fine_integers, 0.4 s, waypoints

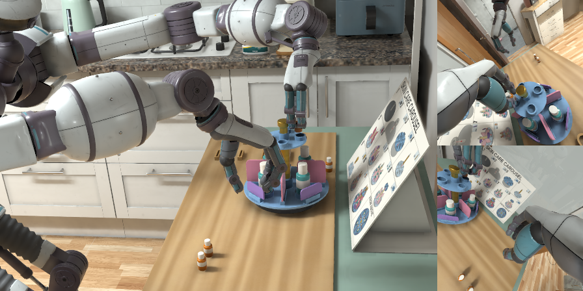R 803 -290 216, -1 0 -100, 96 29 -1, 36, tips 21 30 153, 34 86 154, 9 86 155. L 883 9 227, 1 -7 -100, 2 100 -7, 10, tips 22 -41 153, 34 -70 155, 8 -72 154. Base. Camera 963 -1377 821, -18 89 -42, 98 16 -8
80278,-29038,21578,-18667,-25217,103,3602,2111,2984,15290,3368,8631,15407,917,8621,15491,88276,862,22686,257,31279,-1119,957,2184,-4127,15325,3425,-7036,15463,847,-7213,15412,0,0,0

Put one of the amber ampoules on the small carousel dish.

80267,-29054,21494,-18667,-25218,102,3581,2114,2949,15290,3370,8620,15407,920,8623,15496,88754,895,21923,258,31280,-1117,0,2263,-5067,15068,3303,-6498,15284,826,-6758,15235,-5,-46,2
